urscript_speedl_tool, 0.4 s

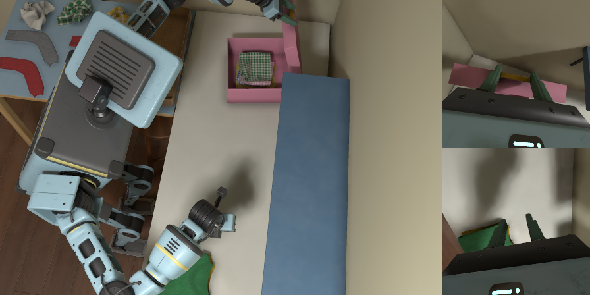R -4 1405 415, 23 96 14, 97 -21 -13, 40. L 236 1242 1115, 77 64 0, 0 0 -100, 60. Base. Camera 2399, -1 90 44, 100 1 0

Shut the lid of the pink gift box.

speedl(in_tool([0.000, 0.000, 0.000, 0.00, 0.00, 0.00]), a=5) # right
rq_move(162) # right
speedl(in_tool([-0.087, 0.000, -0.071, 0.00, 0.04, 0.00]), a=5) # left
rq_move(121) # left
set_base([0.000, 0.000, 0.000])
